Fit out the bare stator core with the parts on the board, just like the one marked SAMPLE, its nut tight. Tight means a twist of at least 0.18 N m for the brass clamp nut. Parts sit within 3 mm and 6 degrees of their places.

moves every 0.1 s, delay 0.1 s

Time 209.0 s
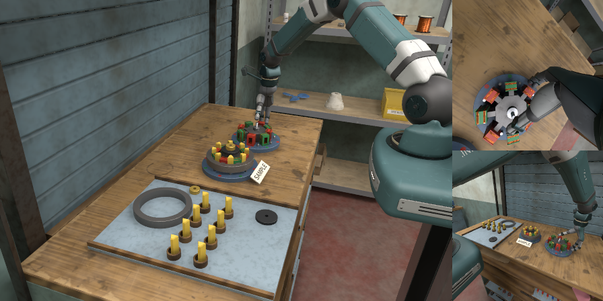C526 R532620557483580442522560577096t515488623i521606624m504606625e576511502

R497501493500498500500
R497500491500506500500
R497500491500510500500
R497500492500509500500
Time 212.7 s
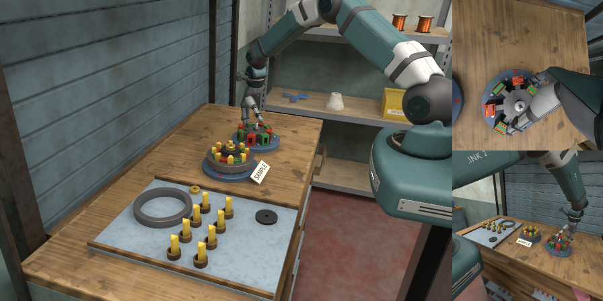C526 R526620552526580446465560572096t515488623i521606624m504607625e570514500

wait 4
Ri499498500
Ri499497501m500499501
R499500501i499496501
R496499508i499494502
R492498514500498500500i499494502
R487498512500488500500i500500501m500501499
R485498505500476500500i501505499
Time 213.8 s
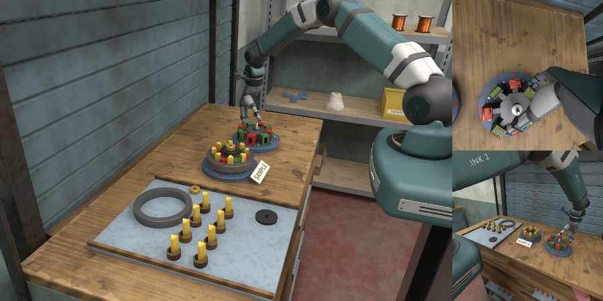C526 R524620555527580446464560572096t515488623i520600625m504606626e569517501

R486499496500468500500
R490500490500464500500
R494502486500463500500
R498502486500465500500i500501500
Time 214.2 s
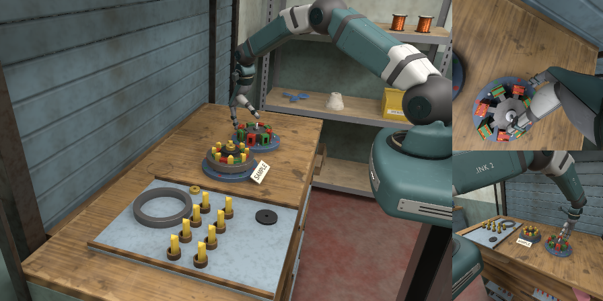C526 R519620555547580462438560550096t516488623i521605624m504607625e565521501

R499502489500472500500
R500501493500481500500
R503501495500490500500
R507500496500498500500
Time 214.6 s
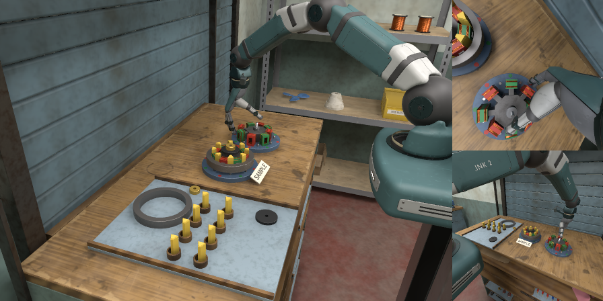C526 R519620551558580485423560521096t516488623i521604625m504606625e563519498

R510500497499506500500
R509500497499510500500
R507500497500508500500
R506500498500504500500
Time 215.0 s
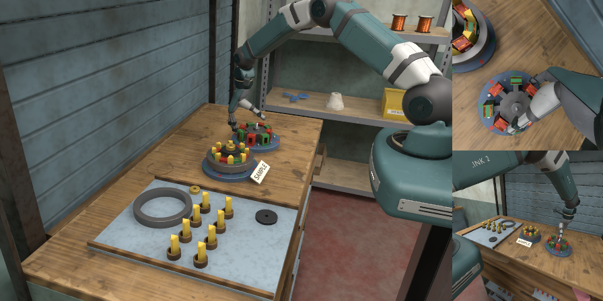C526 R523620549557580482424560524096t516488623i521604625m504606625e565516497

hold
hold
R499500500
R493499502
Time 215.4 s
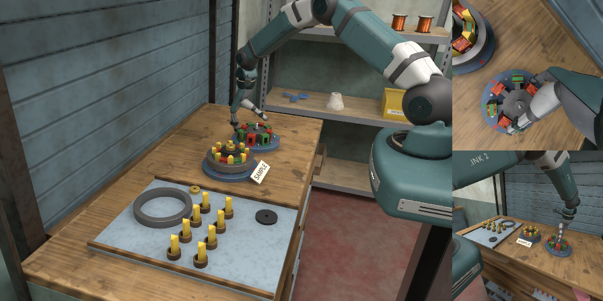C526 R524620549557580480424560527096t516488623i521605624m504607625e566515497

R487498504500499500500
R483498501500491500500
R484499496500481500500
R489499490500472500500
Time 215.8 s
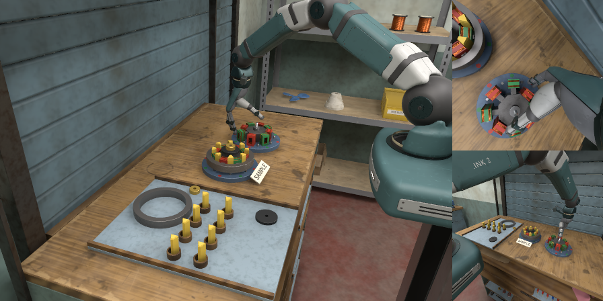C526 R519620550558580483423560523096t516488623i521604625m504607625e564518497

R497500485500467500500
R503501484500466500500
R507501486500467500500
R507501490500474500500
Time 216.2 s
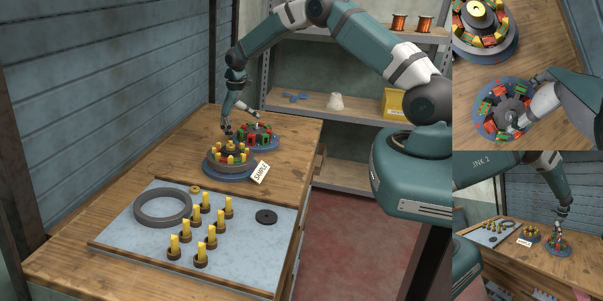C526 R517620545559580510421560487096t516488623i521604625m504607625e562515493

R505502493500483500500
R506501498500491500500
R508500502
R510500505
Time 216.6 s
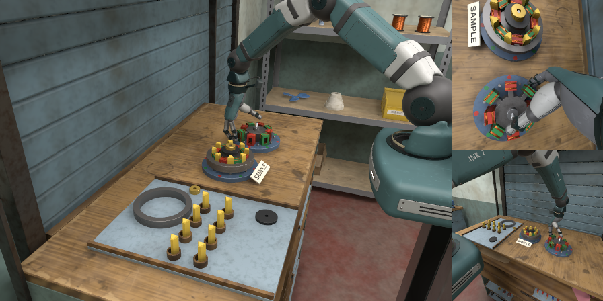C526 R520620543554580527428560465096t516488623i521604625m504606625e563511491

R510500505499501499500
R509500504
R507500503500501500500
hold
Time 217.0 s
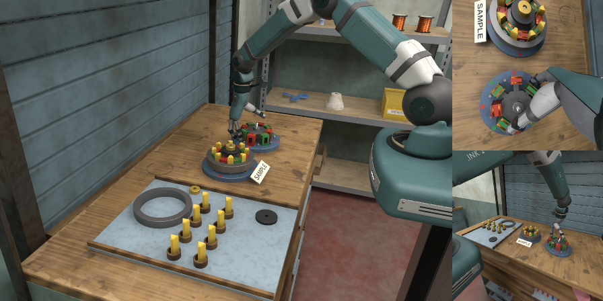C526 R524620545554580526428560465096t516488623i521604625m504606625e564510492

hold
hold
R493500497m500499501
R487499493500499500500
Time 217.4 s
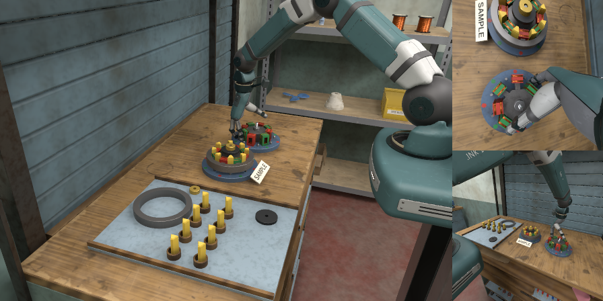C526 R524620545554580526428560466096t516488623i521606624m504607625e565510492

R487498489500490500500
R492497486500480500500
R501498485500472500500m500500499
R509500487500467500500
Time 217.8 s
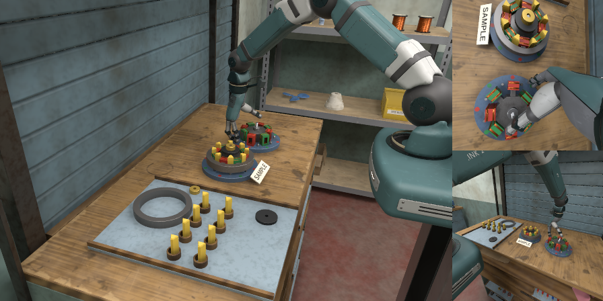C526 R520620541550580534434560455096t516488623i521604625m504606626e563509489

R513501491500465500500
R514502495500466500500
R512502497500474500500
R508501499500482500500
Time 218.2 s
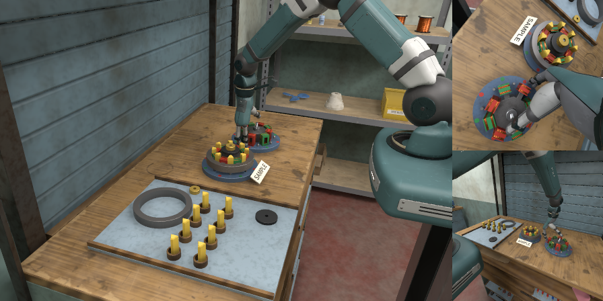C526 R524620538528580554463560429096t516488623i521604625m504606625e565503486

R505501503500491500500
R504500507
R504500510499501499500
R504500511499502499500
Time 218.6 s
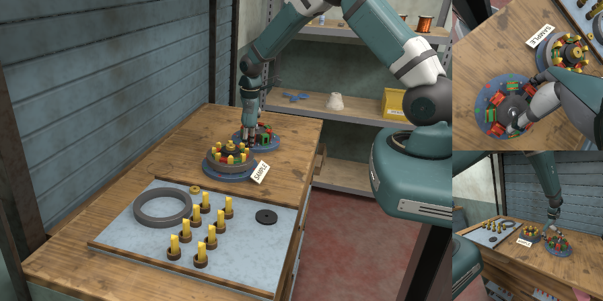C526 R526620539518580558475560424096t516488623i521605625m504606625e567502486

R503500510500502500500
R503500507
hold
hold
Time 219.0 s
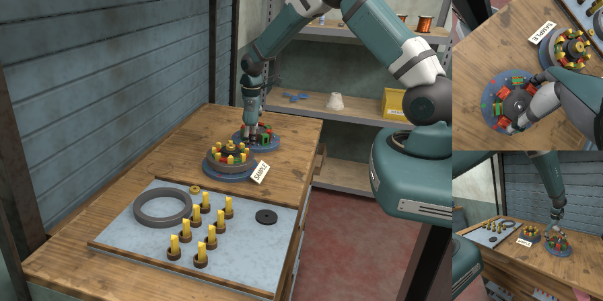C526 R527620543520580557474560424096t516488623i521605624m504606625e568504488

R500500501500501500500m500500501
hold
Rm500499501
R500501500
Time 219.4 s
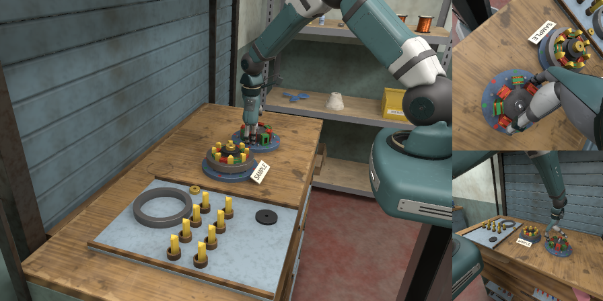C526 R528620543520580556473560425096t516488623i522606624m504607625e568504488

R498500494
R496499487500498500500
R498498483500491500500
R503498483500482500500
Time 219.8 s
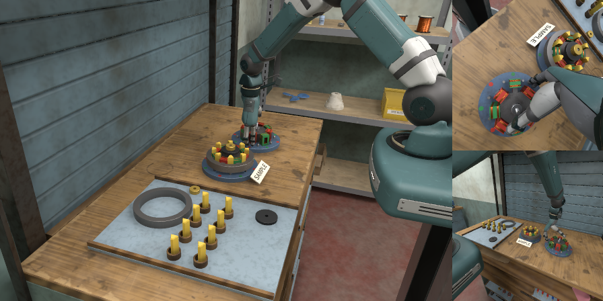C526 R526620540519580557475560424096t515488623i521605625m504606626e567503487

R510498490500473501500
R515500497500468500500
R516501504500466500500
R514502508500468500500
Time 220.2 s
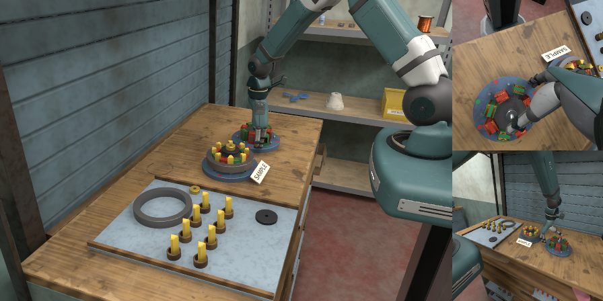C526 R530620537494580560508560421096t515488623i521604625m504606626e570498484

R510502507500475500500
R507502505500483500500
R502501506500492500500
R498500508500497500500m500501499
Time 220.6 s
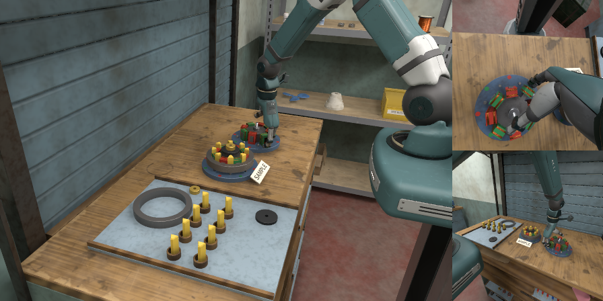C526 R533620539475580555533560427096t515488623i521604625m504605626e573496485

R495500510
R496500509
R496500508500500500500
R497500506
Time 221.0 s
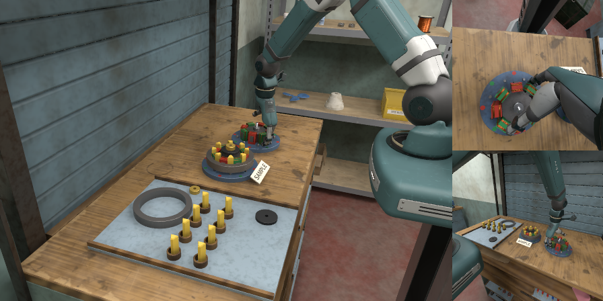C526 R532620543474580554534560428096t515488623i521604625m504606625e573498487

hold
Rm500500501
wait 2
R501494496t500517501i500499500m500499500
R503486492
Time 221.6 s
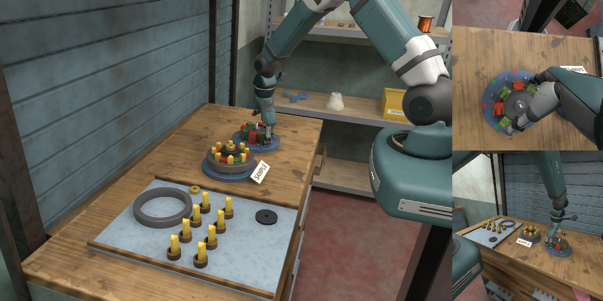C526 R531620544474580554534560428096t515488623i521606624m504607625e573499487

R504472492
R501462491500501500500t499512500i500503499
R486466480502509502500t499514500
R470476465504519505500t500515500
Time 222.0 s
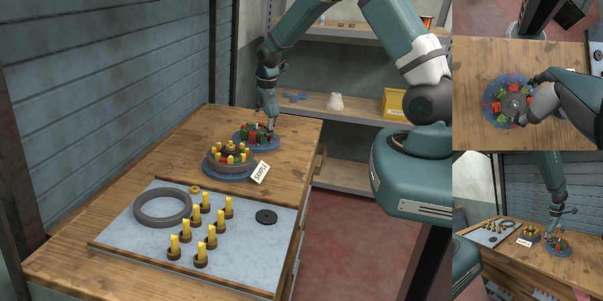C526 R532610540474580555534560428083t515505624i521601626m504606625e577492481

R459488453504526507500t500515500
R455496448503529509500t500514500
R453501446501531511500t501509499i500493502m500495501
R451501445499531512500t500503500i500497500m500495500
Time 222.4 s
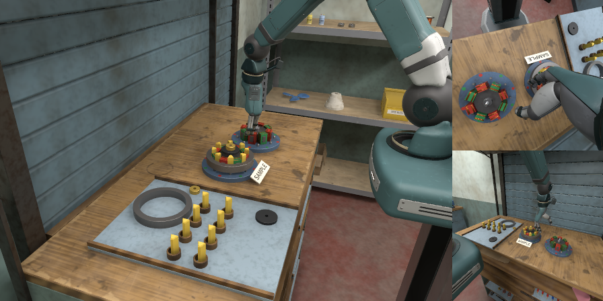C526 R518603523488575565502566425067t515523624i521603625m504606625e574488470

R451501444497530513500t500502500i500490500m500488500
R450500444495530514500t500500501m500489500
R451500444493529514500m500488500
R451500444491529514500i500493499m500488500
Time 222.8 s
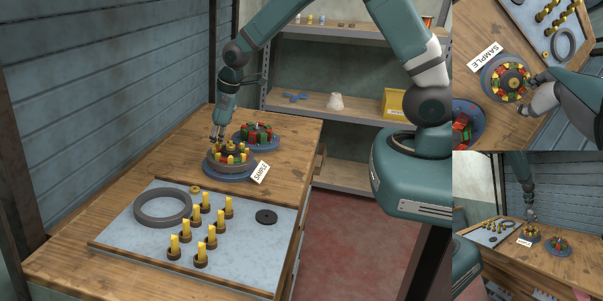C526 R498603501504577564457559432051t515527624i521592627m504595625e568488461

R451499444490529514500t500502500i500490500m500488500
R452499445488528514500i500489500m500488500
R453500446486527514500i500489500m500488500
R452499446485527514500i500488500m500488500
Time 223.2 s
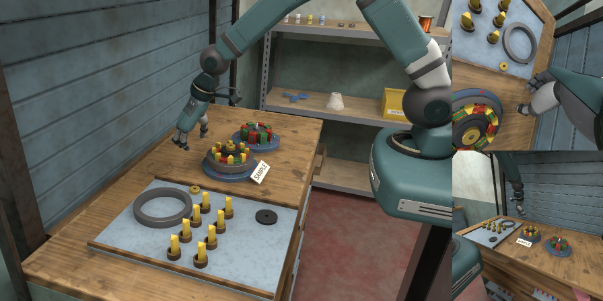C526 R479603478512587548422538451039t515528625i521583626m504581626e561491453

R453499446483526514500i500488500m500487500
R454500447482526513500i500488500m500494500
R456502449481525512500i500494500m500495500
R460508453481522511500t500506498i500495499m500497499
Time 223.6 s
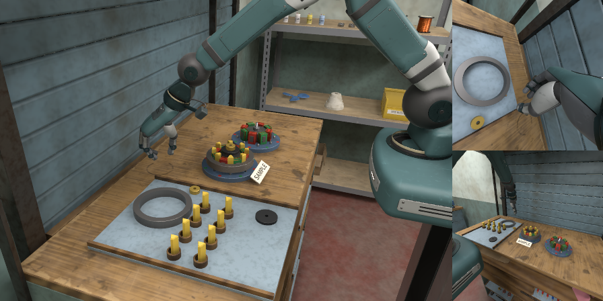C526 R459603455509597522403513479024t515529625i521569626m504567626e554497446

R472523467486515508500t500499500i500498500m500498500
R486536482493508505500
R494535493497503503500
R498525498
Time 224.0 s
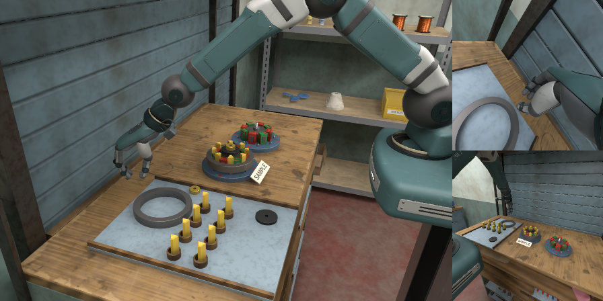C526 R447611440501600501400501501019t515530624i521565626m504565625e546505442

R500513499
hold
hold
hold
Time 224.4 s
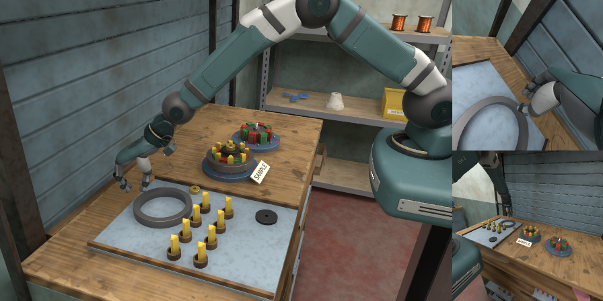C526 R447618440500600500400500502021t515529625i521565626m504565626e543509442

hold
R500509499500499500500
R500518498501499500500
R500521498501498500500
R500519499
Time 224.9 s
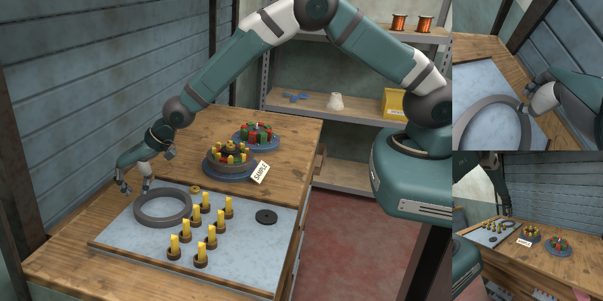C526 R447622439500600501400500501021t515529625i521565626m504565626e542511442

R501516499
R500513500
R501512500
R500510500
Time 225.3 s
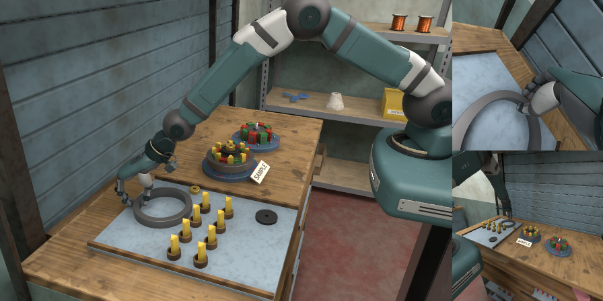C526 R447629439500600501400500500021t515529625i521565626m504565626e539515441

R500506500
hold
hold
Rt500505500i500494500m500494500
hold
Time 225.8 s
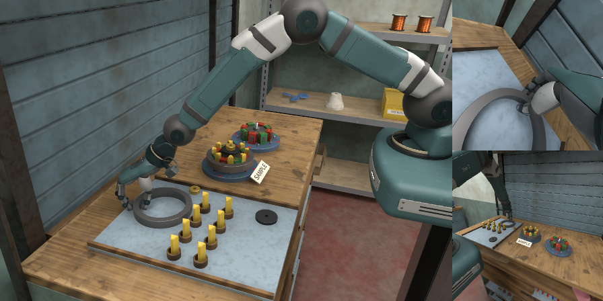C526 R447631439500600501400500500021t515529625i521564626m504565626e538517441

Rt500506500i500493500m500494500
Rt500506499i500493499m500494499
Rt500501499i500493499m500494499
Rt501509497i500493497m500497498
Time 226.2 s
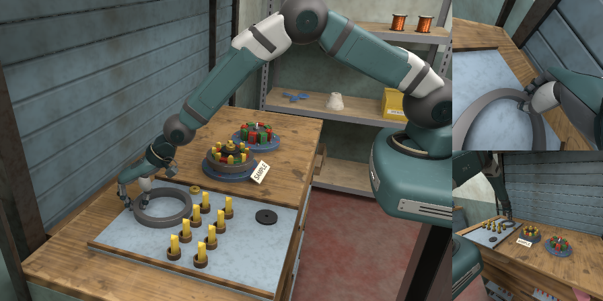C526 R447631439499600501400499500011t515532625i521559626m504559626e538517441

Rt502523491i499485493m501493496
Rt504537483i498477489m501489494
Rt505538481i498475488m501488494
hold
Ri498475487m500487494
Ri498475487
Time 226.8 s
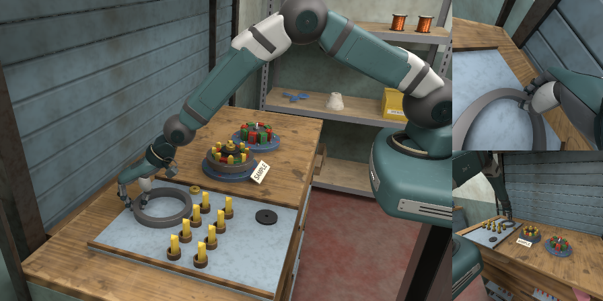C526 R447631439499600501400499500007t515535624i521557625m504557625e538517441

hold
hold
hold
hold
Rt507536481
hold
Rt508536481
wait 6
R501496501500500502500
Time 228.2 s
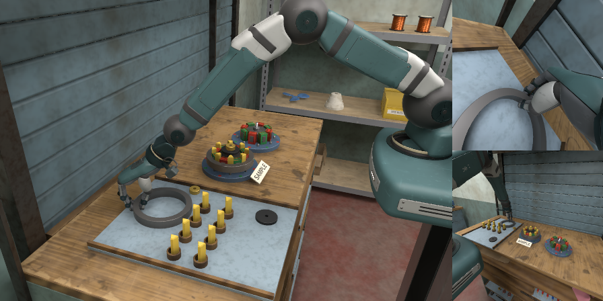C526 R446631439499600501400499500007t515535624i521557625m502557625e538517441

R502490501500500505500
R502482501500500508500
R503477501500500509500
R504476501500500510500
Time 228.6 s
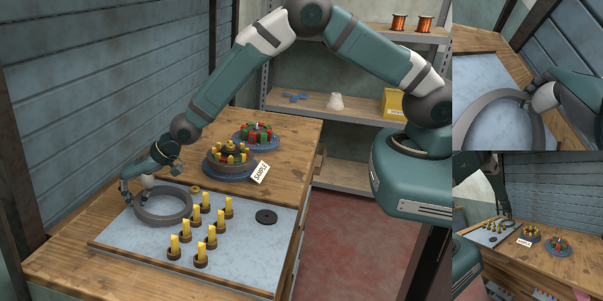C526 R447627439491600501400491499007t516535624i521557625m502557625e540514441

R506474501500500512500
R509473501500500514500
R512473500500500515500
R515476500500500518500
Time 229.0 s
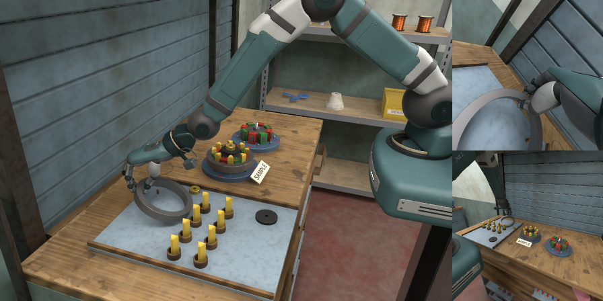C526 R449617439472596502404472499007t516533624i521556625m503555625e546506441

R517477501500500520500
R519479501500500520500
R517477501500500518500
R511470500500500511500
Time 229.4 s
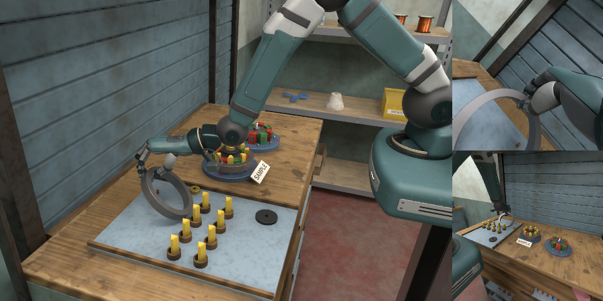C526 R456607439445584502416445499007t517532625i521555625m503554624e550501441

R504461500500500505500
R501455500
R502455502
R508459511499502498500
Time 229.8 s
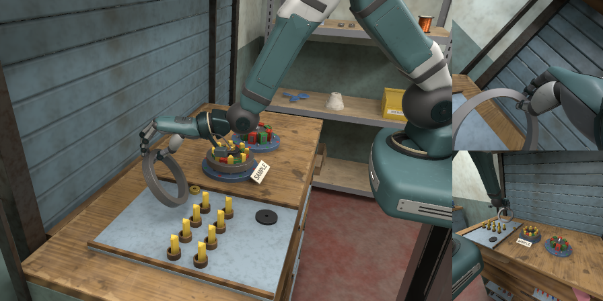C526 R457592439438579502421438499008t518531625i521554624m503553623e557494441

R516466521499504498500
R524478533498507499500
R530491541498509499500
R532498545498510499500
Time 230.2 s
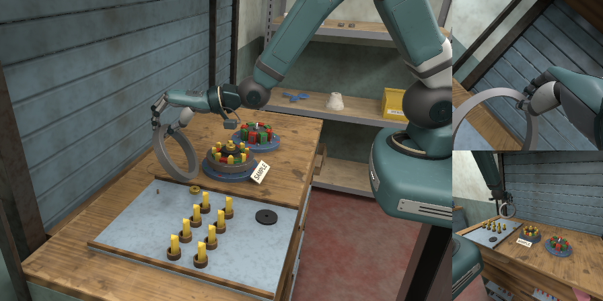C526 R464581450439579506421439507008t519530625i521554624m503552623e569485444

R532499546499510499500
R532498546499511499500
R532498547499511499500
R532498547499511499500
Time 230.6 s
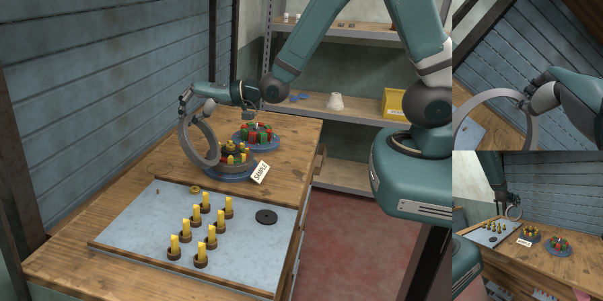C526 R477581469440579514424438519008t518530625i521554624m503552623e575482449

R532499547500512498500
R533499547500512498500
R533498546500512499500
R532498546500512499500
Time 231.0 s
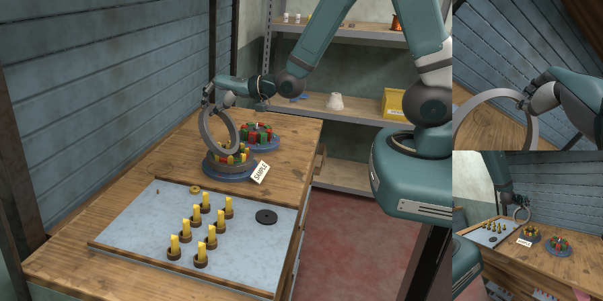C526 R491581488443579523428438532008t518530625i521554624m503552623e581480453

R532499547500512498500
R533499547500512498500
R533498548501513498500
R533498547501512498500
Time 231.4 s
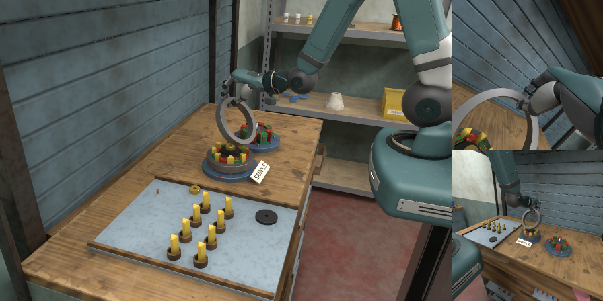C526 R504581508448579534434438543008t518530625i521554624m503552623e585479458

R533498547500513498500
R533498547500513499500
R532498547500512499500
R531499546500512498500
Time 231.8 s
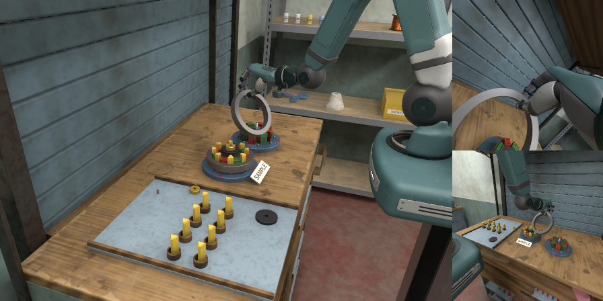C526 R517582528456579543443438554008t518530625i521554624m503552623e588479463

R530500543499511498500
R525505533499509499500
R519511522499506499500
R510514511
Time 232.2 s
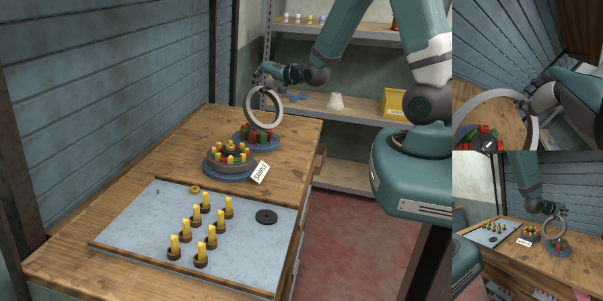C526 R528584543463579549450439561008t518530625i521554624m503553623e590481470

R505513504
R502507500
hold
hold
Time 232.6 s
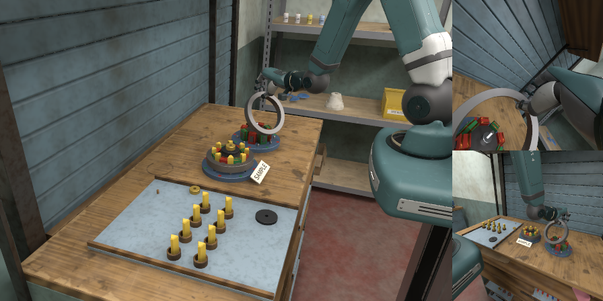C526 R529589546464579550451438562008t518530625i521554624m503552623e587484475

R501497499498500499500
hold
hold
R502503502499501499500
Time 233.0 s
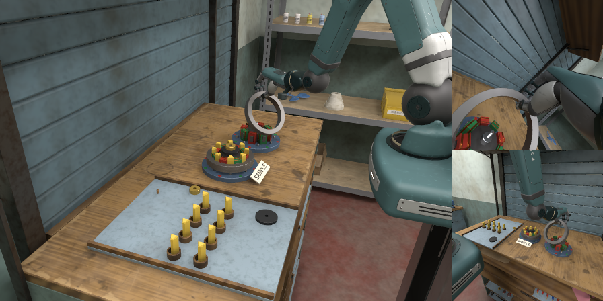C526 R529589546464579549451439562008t518530625i521554624m503552623e587484475

R503509505
R502511507499501498500
R501510507
R500508505
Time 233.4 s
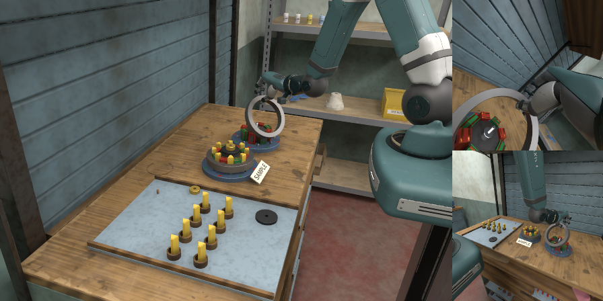C526 R530594548466580550451439562008t518530625i521554624m503552623e585487479

R499507504
R497503505498500499500
R495500506496500497500
R493502509492500494500
